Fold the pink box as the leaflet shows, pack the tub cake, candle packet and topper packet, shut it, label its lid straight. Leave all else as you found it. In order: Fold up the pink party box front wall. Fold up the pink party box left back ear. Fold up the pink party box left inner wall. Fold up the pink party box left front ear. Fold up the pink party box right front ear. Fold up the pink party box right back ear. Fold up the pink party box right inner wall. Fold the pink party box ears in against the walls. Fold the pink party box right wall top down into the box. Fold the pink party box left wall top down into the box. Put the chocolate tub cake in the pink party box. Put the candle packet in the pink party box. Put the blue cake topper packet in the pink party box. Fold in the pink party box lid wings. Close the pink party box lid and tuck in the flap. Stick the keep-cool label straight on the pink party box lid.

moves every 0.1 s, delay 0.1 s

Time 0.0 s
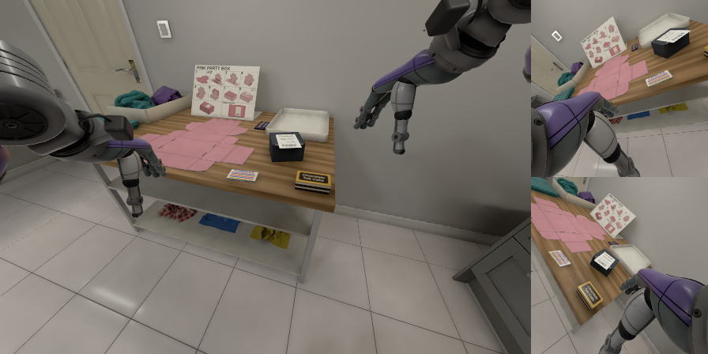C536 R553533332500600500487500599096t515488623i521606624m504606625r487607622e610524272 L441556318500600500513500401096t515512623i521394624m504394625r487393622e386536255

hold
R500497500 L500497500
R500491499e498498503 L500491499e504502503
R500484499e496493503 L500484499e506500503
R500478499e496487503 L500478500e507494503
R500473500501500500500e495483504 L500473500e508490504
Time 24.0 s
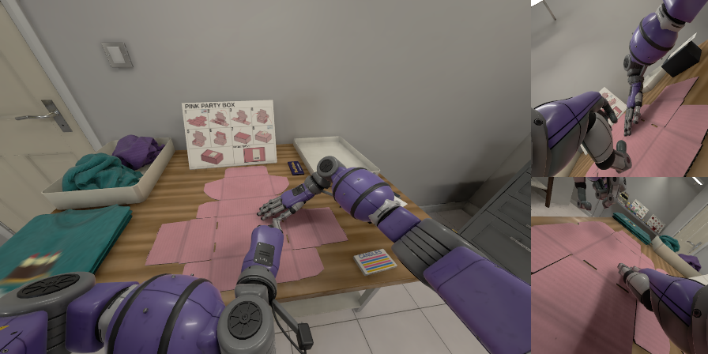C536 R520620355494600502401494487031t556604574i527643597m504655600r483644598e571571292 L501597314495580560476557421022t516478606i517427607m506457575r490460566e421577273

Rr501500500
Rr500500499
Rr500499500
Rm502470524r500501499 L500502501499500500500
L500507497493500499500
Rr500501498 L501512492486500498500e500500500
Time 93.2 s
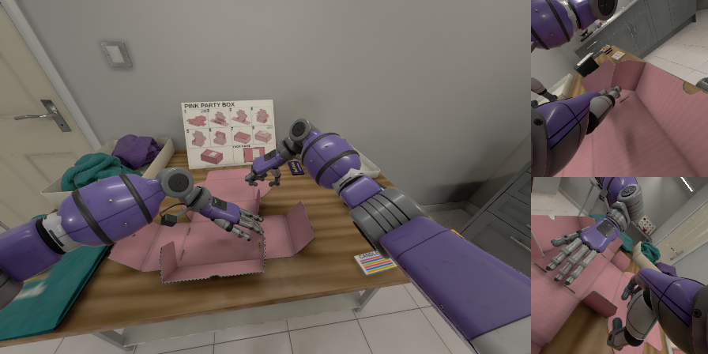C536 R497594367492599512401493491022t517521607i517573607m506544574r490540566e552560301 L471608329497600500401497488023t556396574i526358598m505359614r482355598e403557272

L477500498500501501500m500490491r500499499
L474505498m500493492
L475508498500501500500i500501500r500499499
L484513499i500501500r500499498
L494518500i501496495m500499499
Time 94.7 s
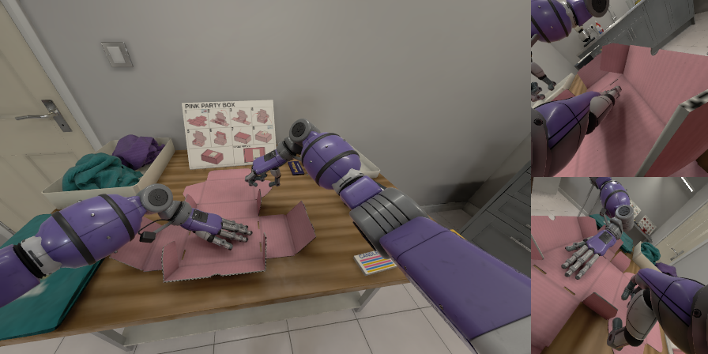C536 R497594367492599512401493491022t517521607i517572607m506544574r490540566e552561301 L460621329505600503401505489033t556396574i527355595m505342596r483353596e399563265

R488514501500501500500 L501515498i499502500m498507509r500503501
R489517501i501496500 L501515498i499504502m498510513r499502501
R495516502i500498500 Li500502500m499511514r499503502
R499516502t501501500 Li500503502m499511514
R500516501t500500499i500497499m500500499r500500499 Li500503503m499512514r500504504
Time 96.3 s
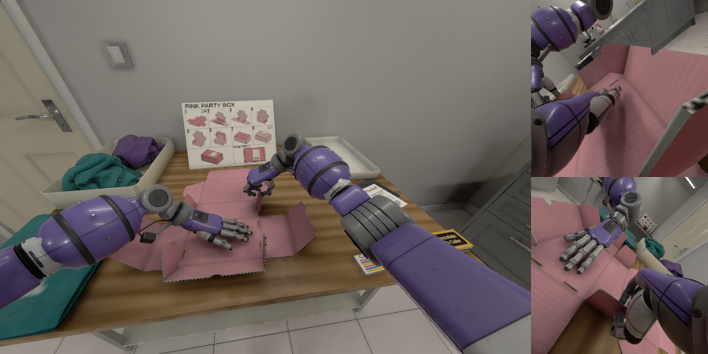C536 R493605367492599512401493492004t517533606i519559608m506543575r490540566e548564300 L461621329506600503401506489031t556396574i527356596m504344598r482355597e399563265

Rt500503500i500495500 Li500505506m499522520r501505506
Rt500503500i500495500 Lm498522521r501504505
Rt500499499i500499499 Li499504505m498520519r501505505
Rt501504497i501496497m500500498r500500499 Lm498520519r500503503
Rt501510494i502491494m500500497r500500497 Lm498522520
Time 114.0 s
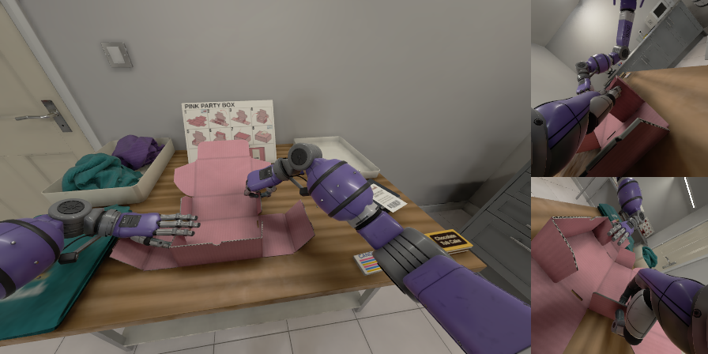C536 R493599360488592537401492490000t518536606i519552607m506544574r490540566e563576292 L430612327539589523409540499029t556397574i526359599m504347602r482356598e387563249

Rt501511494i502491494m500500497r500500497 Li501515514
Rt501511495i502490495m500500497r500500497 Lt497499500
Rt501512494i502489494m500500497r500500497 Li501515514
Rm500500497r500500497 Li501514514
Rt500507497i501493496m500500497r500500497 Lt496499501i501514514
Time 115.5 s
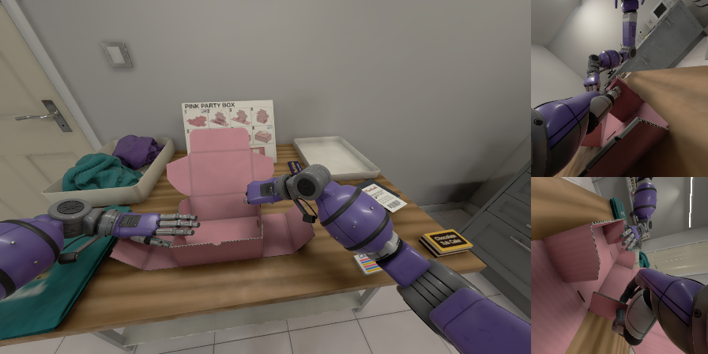C536 R493598352485574566401492487000t517537605i519551607m506545563r489543556e574587278 L430612327539589523409541499030t555396575i527355595m504347602r482356598e387563249

R500513484494500499500
R499514486488500498500 Lt497498499i501517516
R499515487485500498500
R499515488485500498500
R499512493490499498500 Lt498499499i501515514
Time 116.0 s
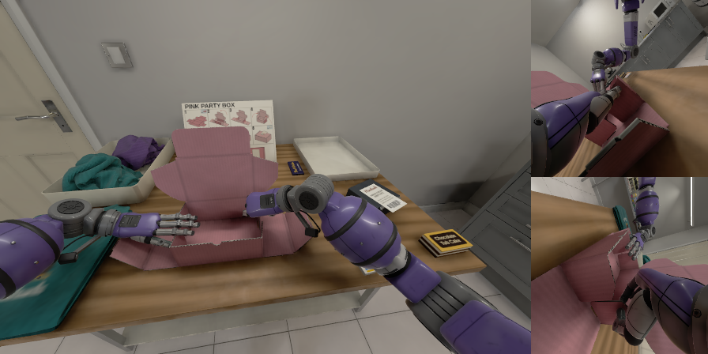C536 R493602344486581557401492488000t517538605i519552607m506545563r489543556e575587277 L430612327539589523409541499029t555396574i526357598m504347602r482356598e387563249

Lt496498500
Lt498499500
Lt497499500
hold
Rt505514493 L498516499496499505500t498499500i501514514
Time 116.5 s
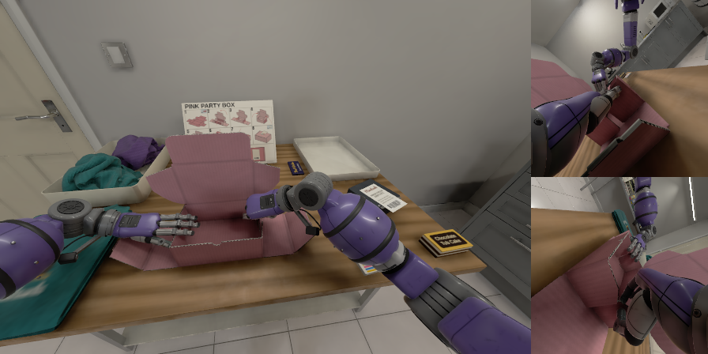C536 R493603342487585550401492488000t516538605i519552608m506545563r489543556e575587278 L430612327539589523409541499029t556396574i526357597m504347602r482356598e387563249

L499516497491499504500t497499500
L499516495488499504500
L499516495488499504500t499499499i501515515
L499516495488499504500t498498499
L499516494488500504500
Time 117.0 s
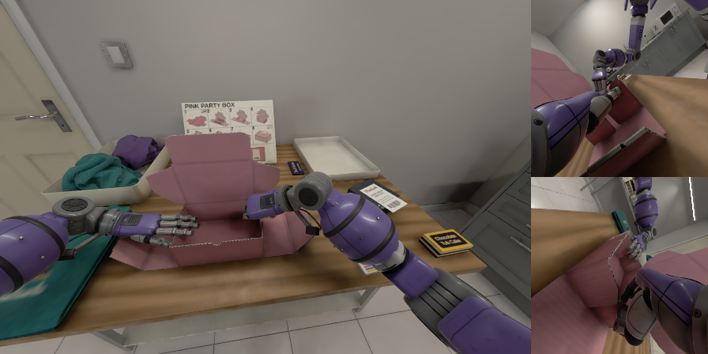C536 R493603342487585550401492488000t516538605i519552608m506545563r489543556e575587278 L430613325541591509409541493031t555396575i528355595m504347602r482356598e389563252

L499516494487500504500t498498498i499516515
L499516494487500504500i498516515
Ri503485489 L499516493488500504500i497516515
L499516493488500504500t499499499
L499516495491499504500i496515514
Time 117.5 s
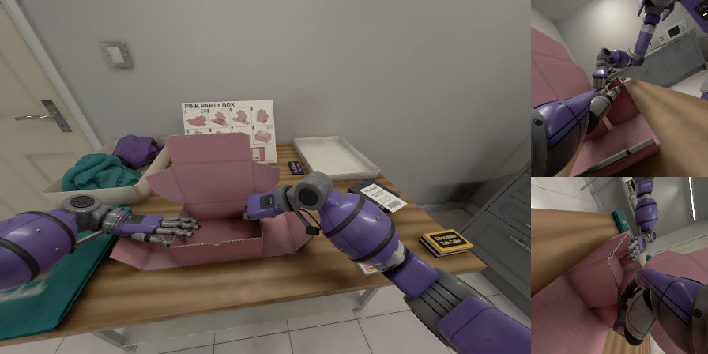C536 R493603342487585550401492488000t516538605i519552608m506545563r489543556e575587278 L431613321543590491410541486029t555396574i529358598m504347602r483355596e392563256

Lr499501502
L499516497496500505500t500499498i496514513r498501502
Lr498503504
Lt500499498i496513513
Lt499499498r497506507
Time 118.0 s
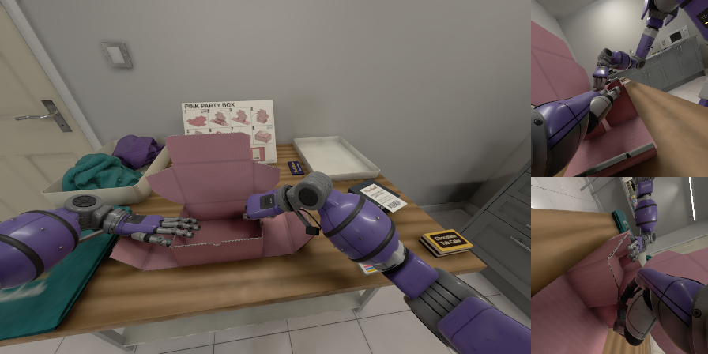C536 R493603342487585550401492488000t516538605i519552608m506545563r489543556e575587278 L431613320543589486410541484028t555396574i528359599m504347602r484352593e392563257

Li496512512r497506507
L498517498i496513513
L498517498497499506500t498499500i496512512r498504505
Lt499500500r498504505
L498518499497499505500t497499501
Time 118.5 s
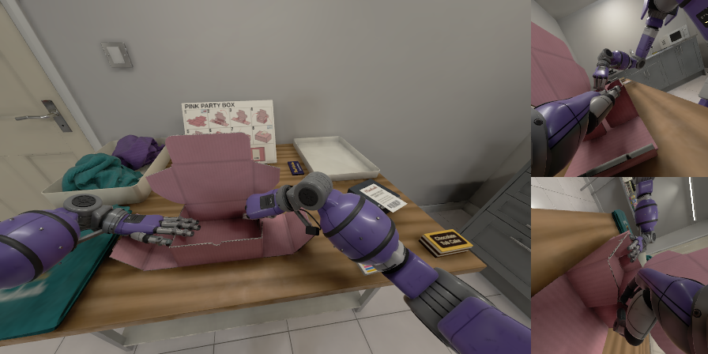C536 R493603342487585550401492488000t516538605i519552608m506545563r489543556e575587278 L431613321543589487410541484029t555396573i526357597m504347602r483354597e392563257

Lt498500501r498505505
L498518498497499506500
hold
L498518498497499505500i499511511r497503504
Rt506514493i504485488 Lt497499501i500511511r497503504
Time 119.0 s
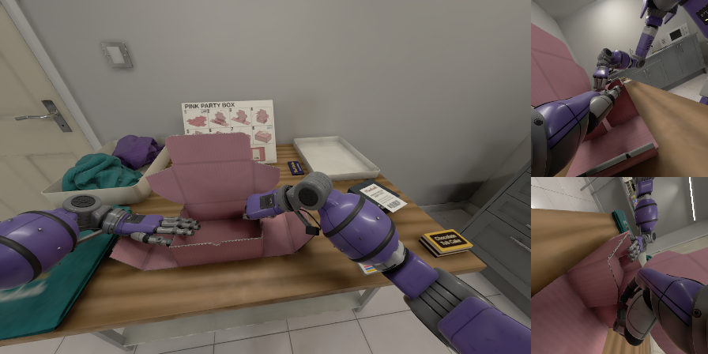C536 R493603342487585550401492488000t516538605i519552608m506545563r489543556e575587278 L431613321543589489410542484029t556396573i524357598m504347602r483356598e392564257

L498518498497500506500i501511511r496503504
L498518498497500506500t497500502r496504504
L498518498497499505500t498500502i501510510r496505505
L498519498497499505500i501510509r496508508e500499500
Li501509509r496509509
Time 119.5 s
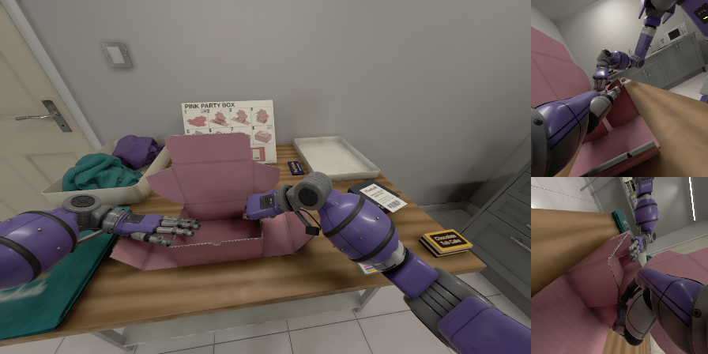C536 R493603342487585550401492488000t517537605i519552607m506545563r489543556e574587278 L431613321544590491410542486028t555396574i526359600m504347602r483354597e392563257

Lt497500501i501508507r496505504
Lt499501501r496509508
Li501506506r495504503
Rt505511495i503488491 Lt498500502i501506505r495504502
Rt502504498i501495497 L497519498495498506500t500501502i501505505
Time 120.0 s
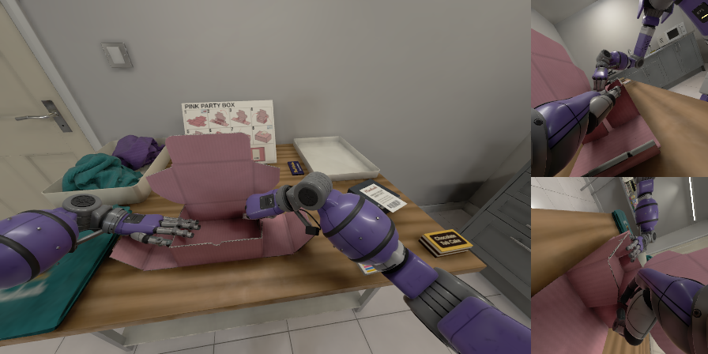C536 R493603342487585550401492488000t517537605i519552607m506545563r489543556e574587278 L431613322543590491410542487028t555396574i527360601m504347602r483355598e391563257

Rt500499500i500501500 L498518498t497500502i500505505r496506504
Rt500499500 L499516499497499505500t498500501i500507508r496505503
R499504500t500498500i500503500 Li499507508r496503502
Rt500497500 L499515499498499505500r497501501
Rt500495501i499506500m500499502r500499501 Lt498499500i499507509r497500500
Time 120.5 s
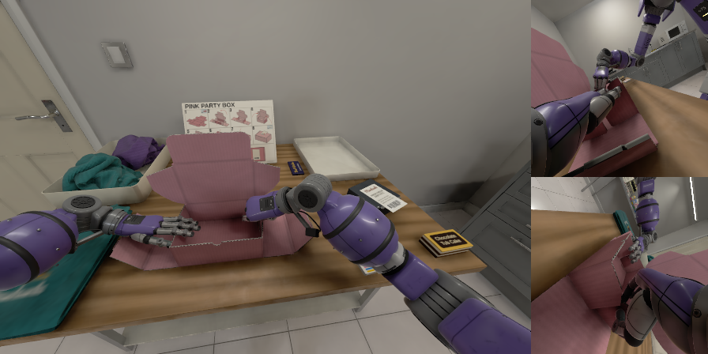C536 R493604341487586550401492488000t516535605i519554607m506545562r489543556e575587277 L431614321542590492410541486031t555397575i527356595m504347602r481359599e391563256

Rt500489501i498513500m500501504r500498504 L499515499i499508509r498500501
Rt500486500i498517500m500499507r501497506 L499516499498500505500
Rt500490500m500499512r501498507 Lr499501502
Rt500497500m499499512r500499505 L499515499498499505500i499509511r499502503
Rm499500509r500500503 Lt499500500i500509511r500501502
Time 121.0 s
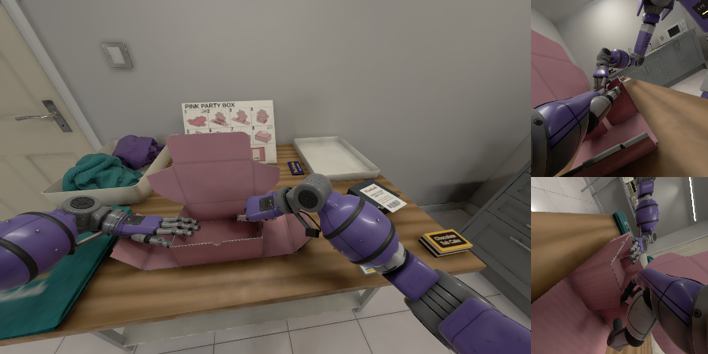C536 R493604341486586550401492487022t516520606i517571607m507544569r490540563e575587278 L430614322542590493410541486030t555396575i527355594m504347602r481356598e391563256

Rm499501509r500500502 Li500510512r500502503
Rm500501509 Li499513515r500503504
Rm500501509 Lt499499499i499514516r500502503
Rm500500508 Li499515516r499501502
Li499516517r499500500
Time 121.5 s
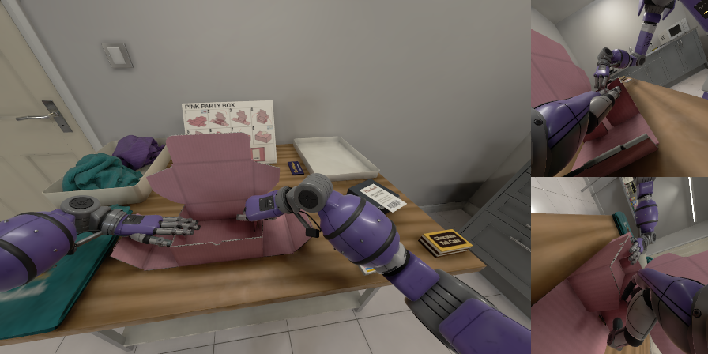C536 R492603340486585550401492487022t516521606i517572607m506544575r490540566e575587278 L431613322543590494410542486031t555396575i527353592m504347602r482357599e391563256

hold
R501504506m500500505 Lt500499499r499500500
R501499506498501499500m500500504 L499517499496500505500r499500500
R500492505 L499517498i499514514
R499486504m500500501 L499517497496501505500t501500500
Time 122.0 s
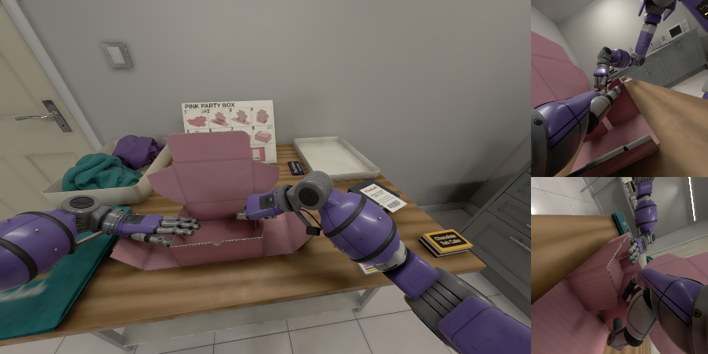C536 R493601341487586549401492488021t516521606i517572607m506543580r490540566e575586278 L431613322543590492410542485030t556396574i526356596m504347602r483354596e391563256

R499477502m500500497 Lt499500500r498503503
R499471501m500500495 Lt498499500i500513513
R504474500496500501500 Lt496499500r497503504
R511479499490500502500 L499517497497500505500t495498500r497503504
R518485499485499503500m500500499 Lt497499500i501513513r497503504
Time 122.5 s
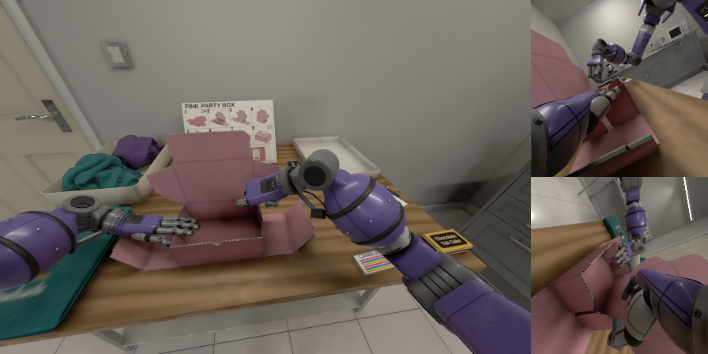C536 R494589340486588546401490489022t516521606i517572607m506543575r490540566e575582283 L431613322543590491410542485030t556396574i526357597m504347602r483354596e392563256

R521489498483499504500 Lt500500499
R522492498482500504500 Lt500500499
R522492498481500503500 Lt499500500
R521492498481499504500 Li501513512r496503503
R521493499481499504500
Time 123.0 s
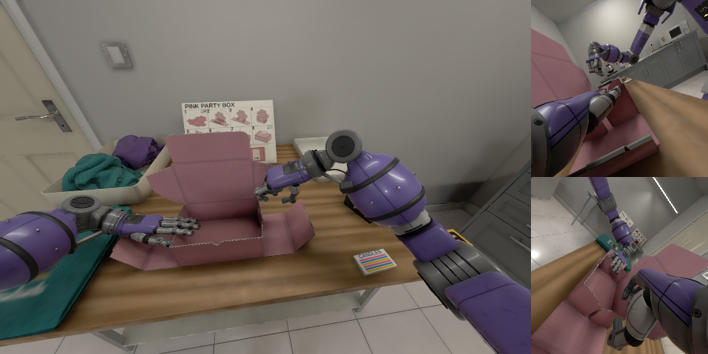C536 R506583337479597515402480492022t516521606i517572607m506543575r490540566e579576285 L431613322543590492410542485030t556397574i526357597m504347602r483354596e391563256

R524494505486503507500 Lr496504504
R527496515494508510500 Li502510510
R528499521498510513500
R527499522500511514500 Lr497504504
R519500516500509509500
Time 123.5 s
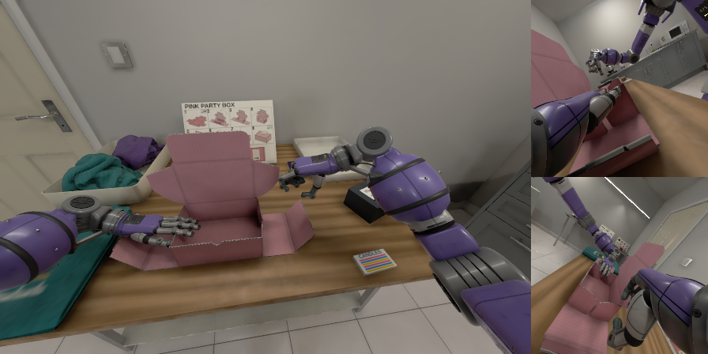C536 R519580342461592503408461507022t516521606i517572607m506543575r490540566e584576282 L431613322543590492410542485029t556397574i527358598m504347602r482355597e391563256

R508501508500504504500
Li500511511r497503504
Lt499499500i500510511
R499501501500500499500 Lr497503503
Li499511511r497503503
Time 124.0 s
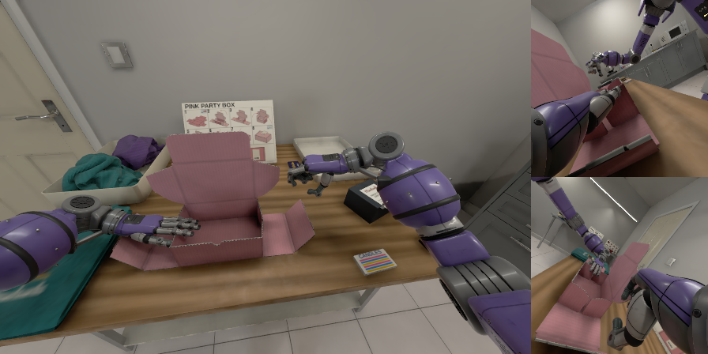C536 R523580345456590506411456512022t516521606i517572607m506543575r490540566e586577280 L431613322543590492410542486030t556396574i528355595m504347602r482356598e391563256

Li499511512
Rt501499503i499503505m500500503r500500501 Lt501500500
Rt501491512i499513514m499504520r500499512 Li500512512r497502502
Rt502479517i501524517m498525542r498510538 L499517497t501501500i501512512
Rt499471512i504526510m498549543r497538552 Lr497502503
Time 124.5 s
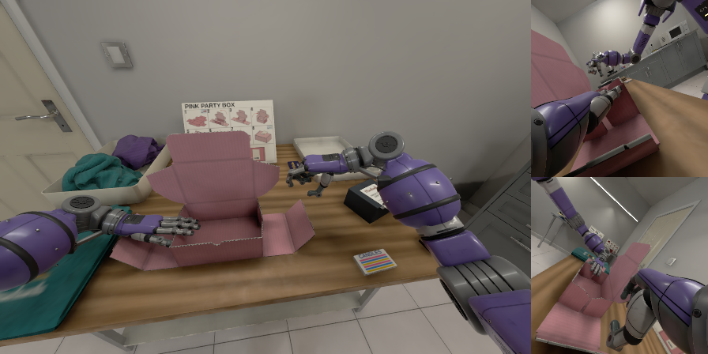C536 R523580345456590506411456511042t518511619i516588623m505549599r490539584e586577280 L431613322543590492410542485030t557396574i526357597m504347602r482355597e391563256

Ri502517502m499556527r496564539 Lt499500500i501511511
Rt498489500i503507499m500533508r500547517
Rt498495499m500517500r501524500 Li501510510r497505506
Rr501512498 Lr497506507
Ri501501500 Lt499499500i501509510r497507507
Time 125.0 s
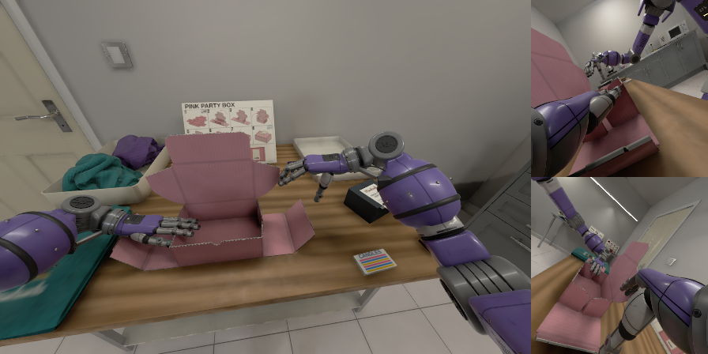C536 R523580345456590506411456511096t515488623i520605624m504604626r488599623e586577280 L431613322543590492410542486029t556397574i527358598m504347602r483353596e391563256

R499504502500500501500
R498515501500499506500m500501500 Li500510510
R496527499501497511500r500501499 Lt500500499r496501500
R493533498501496513500 Lt501500500i500512512
R491535498501496513500 Lt499500500i500511511
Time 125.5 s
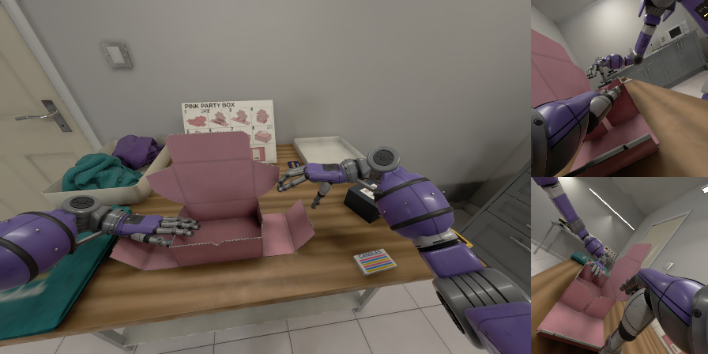C536 R521588344444583505418444508096t515488623i521605625m504606625r488607621e583584275 L431613321543590492410542485030t556396574i527357597m504347602r482356598e391563256

R487534498501494512500 Lt499500501r497503503
R484531497500493509500
R481524497500493505500 Lr498503503
R481515497500494501500 Li501511511
R485507498500495499500 Lt498500501r498502503
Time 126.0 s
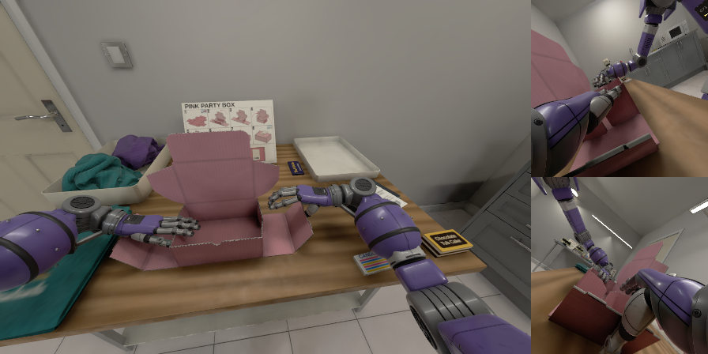C536 R513602342432574499426432499096t515488623i521605625m504606625r488607621e575589275 L431613321543590492410542485029t556396574i526357597m504347602r482357598e391563256

R490503499500497499500
R491502499499498500500
R491501500499498500500t501500500 Lr497503504
R494502501500498500500 Li501509510r497502503
R497501501t501503501
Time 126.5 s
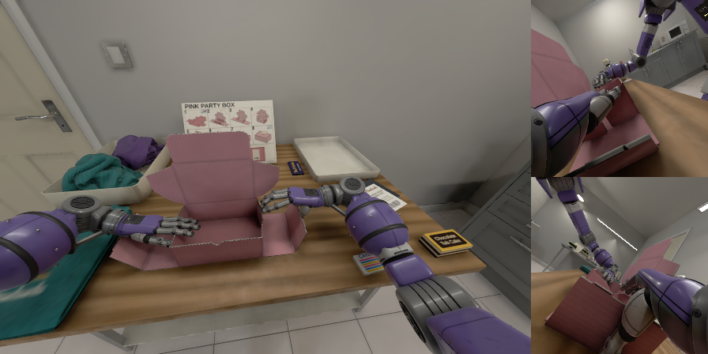C536 R509602341433574496426433495096t515484622i521605625m504606625r488607621e571589277 L431613322543590492410542485029t556396574i527358597m504347602r482354597e391563256

R497496500t501505502
R495490500 Lt498499500
R493484500499498501500t501507503
R491481500t501509503
R487479500500498501500t502510504 Lt498499500r498504504
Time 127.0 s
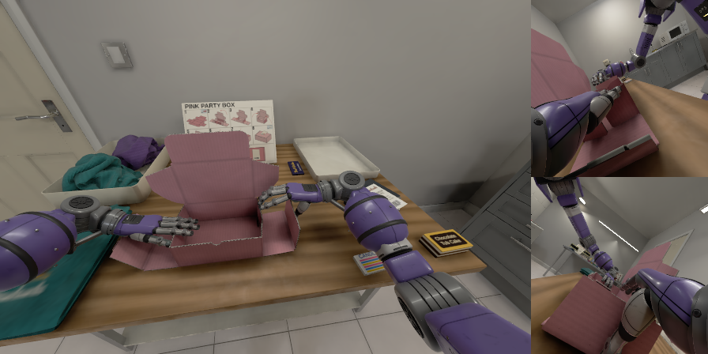C536 R507597340433574494426433493096t515482621i521605625m504606625r488607621e571588278 L430613322543590492410542485030t556396575i527356596m504347602r482354596e391563256

R484477499500498502500t502511504 Lt499500500
R479478498499498504500t501513505 Lt499500500i500511512
R480482498499499506500t501515505 Lt498499500
R501490501499501506500t501515505 Lt498499500i501510510
R523501504499503505500 Lt497499500i502512512
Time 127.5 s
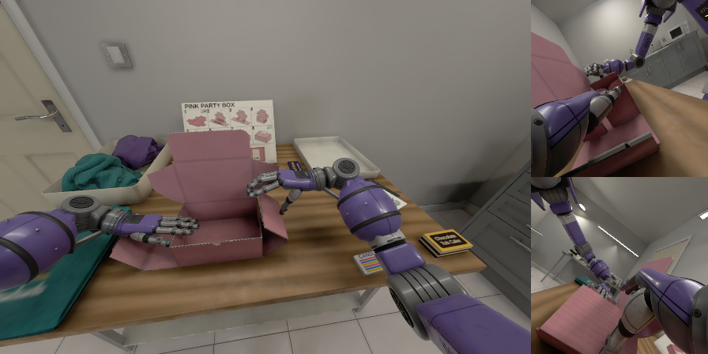C536 R500585339430571492429430491096t515487623i521605625m504606625r488607621e568587281 L430613322544590492411542485031t556397575i526355595m504347602r482355597e391563256

R532515507499505505500t501508502 Lt498499499i502513513
R530526507499507504500t501503501 Li502513513
R520536505499506500500t500499500 Lt497498499i502513513
R508537503500504497500t499493498 Li502512512
R502525502t499492498 Li502513512
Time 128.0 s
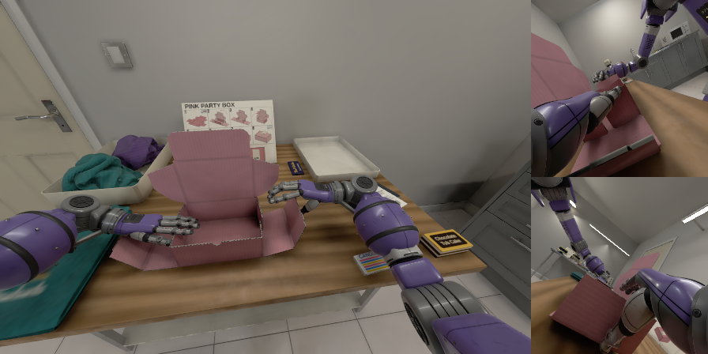C536 R514597341427568498432427499095t516496625i521605625m504606625r488607621e573590275 L430613322544589491411542484030t556396574i526356596m504347602r482356598e391563256

R500509502t499494498 Lt498499499i502512511
Lt497499499i502513512
Lt498499499i502511510r499502502
Rt500499500 Lt497498499i502512510
Li503510509r499501502
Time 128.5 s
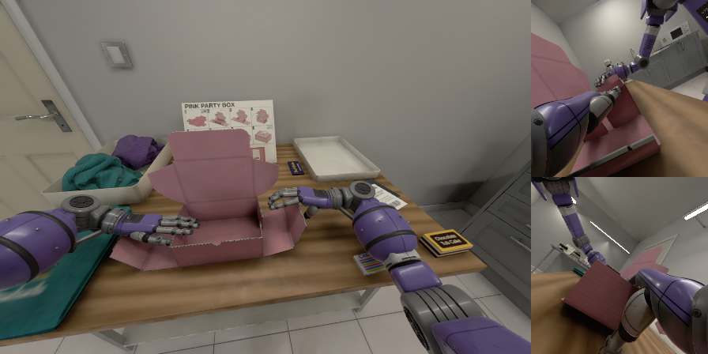C536 R514601342428569499431428499096t515488623i521605625m504606625r488607621e572591274 L430613322544589491411542485030t556396574i527356597m504347602r482356598e392563256

Lt497499500i503508507r499502503
R499501501500499500500 Lt498500501i503506505r497503504
R489501499500496500500 Lr496503504
R477501496500493500500 Lt498500502i503505505r495504505
R477493496500493501500 Li503504504r495505506
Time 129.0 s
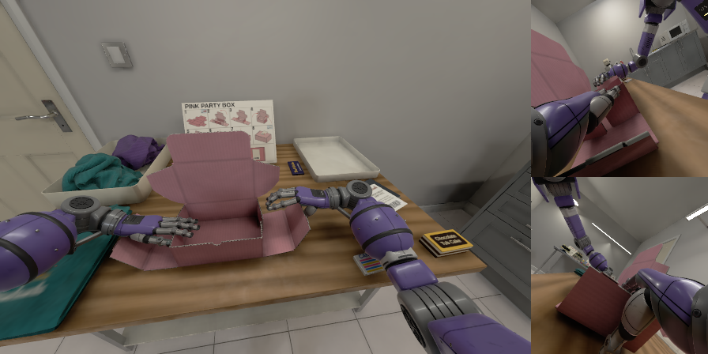C536 R509601341428569496431428495096t515488623i521605625m504606625r488607621e570590276 L430614322543590492410542485027t555395573i526360599m504347602r484351592e391563256

R484484498499495503500 Lt498501502
R486478499499497506500 Lt499501501i503504504r495507508
R484476499499499508500 Lt499500501i502503504r495506507
R478478498t500504502e493501502 Lt498500501i502503504r498503503
R471482497500500500500 Li502503505r501499499
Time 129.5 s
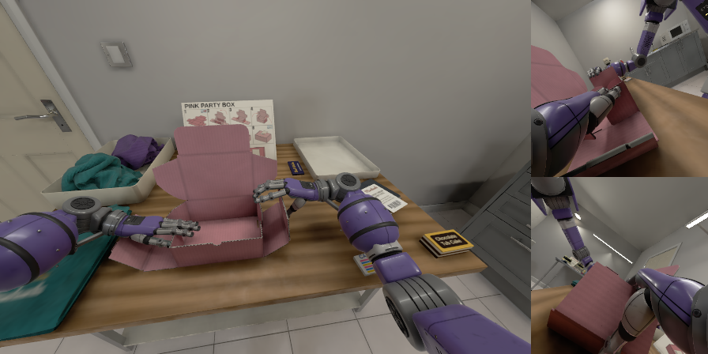C536 R502591339423563491437422493096t515485622i521605625m504606625r488607621e566590278 L430615321543590491410541484030t555396575i528356594m504347602r479359603e392563256

R471488497500500498500 Lt499500501r503497497
R474494497t500504502 Lt499500500i501506508r503497496
R485498498 Li500508511
R494500500 Li500509512r501500500
Rt501503501 Lt498499500i499511513r500497496
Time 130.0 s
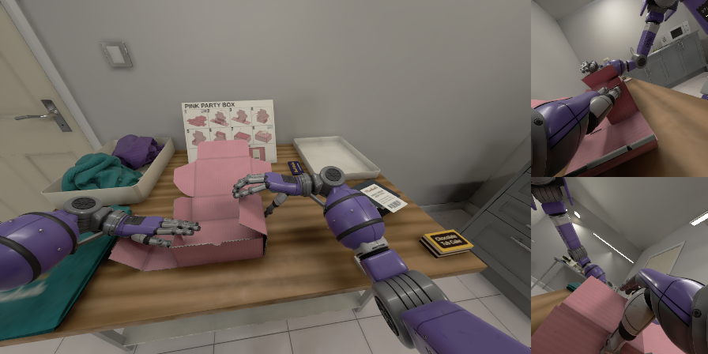C536 R490586338424565491436424493096t515488623i521605625m504606625r488607621e562590279 L430614321543590490410541484033t555397575i529351589m504347602r482359602e392563256

Lt501500500i499512515
Lt500499499i499513515
R504502501 Lt499499499i499513515r500497496
R515505502 Li499515516
R524510504500499500500 Li499515516
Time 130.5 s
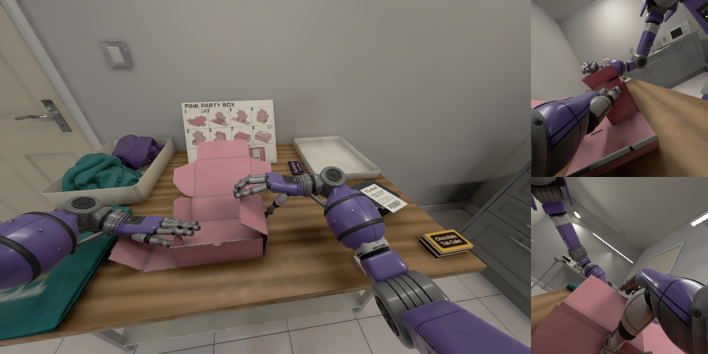C536 R492587338424564491436423492096t515489623i521605625m504606625r488607621e562590279 L431614321543590490410541484031t555396575i527354593m504347602r482358602e392563256

R527515504500499498500 Li499516516
R525514504500501496500t501501500 L500511497i499515515
R521503504500502495500t500499500 L500507497t499499499i499515515
R518489504501503493500t500497499 L500503497i499515514
R517480504501504492500 L500498498i500513512
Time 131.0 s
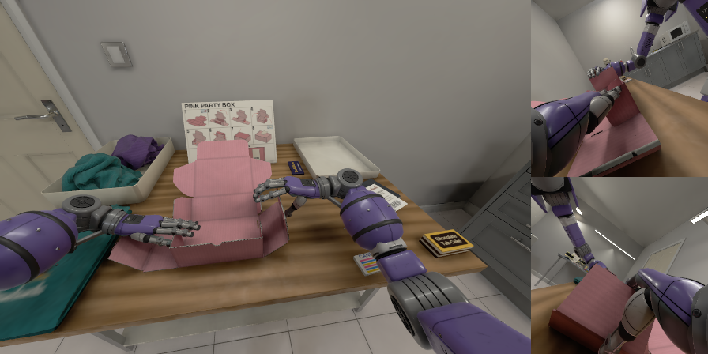C536 R505591340428569493432427493096t516490624i521605625m504606625r488607621e568589278 L430613321543590490410541484028t556396575i526360600m504347602r483358602e392563256

R514477504500504491500 L500493498
R507475503501503488500 L502486499i501505505
R500473501501503485500 L502480500i501500500
R498473501501502484500 L502477500t500500501i501493494
R499477501501501485500 L505479502501500504500i500489489
